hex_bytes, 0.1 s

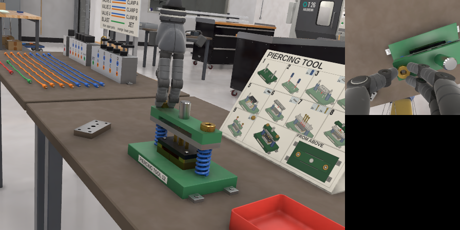R 1 208 905, -1 100 1, 18 1 -98, 16, tips 0 -21 176, 15 19 177, -15 18 177. Base. Camera 360, 3 27 96, 99 -10 0

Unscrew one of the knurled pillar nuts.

8007F78007FA8085AAFD4800800800800800800800800800800800800
